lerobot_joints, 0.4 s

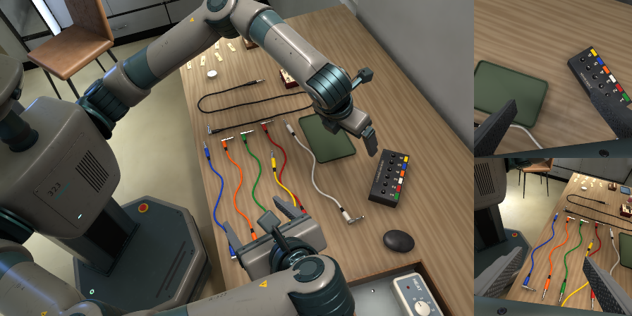R joints 104 9 -86 43 -30 109 -87, 620 20 1003, -60 53 -61, 66 75 1, 100. L joints 122 33 -124 78 96 -82 101, 753 363 883, 23 31 -92, 89 -46 7, 120. Torso joints 452. Camera 777 -232 1601, -33 50 -80, 91 38 -14
{"right_j1.pos": 104.4, "right_j2.pos": 9.3, "right_j3.pos": -86.0, "right_j4.pos": 43.2, "right_j5.pos": -29.8, "right_j6.pos": 109.4, "right_j7.pos": -86.9, "right_grip.pos": 78, "left_j1.pos": 122.5, "left_j2.pos": 32.9, "left_j3.pos": -124.1, "left_j4.pos": 77.8, "left_j5.pos": 96.5, "left_j6.pos": -82.1, "left_j7.pos": 101.1, "left_grip.pos": 94, "t1.pos": 452.5}

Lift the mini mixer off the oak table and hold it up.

{"right_j1.pos": 100.0, "right_j2.pos": 14.9, "right_j3.pos": -81.1, "right_j4.pos": 47.6, "right_j5.pos": -21.4, "right_j6.pos": 98.7, "right_j7.pos": -78.6, "right_grip.pos": 78, "left_j1.pos": 111.6, "left_j2.pos": 17.0, "left_j3.pos": -123.6, "left_j4.pos": 51.2, "left_j5.pos": 93.3, "left_j6.pos": -87.5, "left_j7.pos": 109.5, "left_grip.pos": 94, "t1.pos": 452.1}
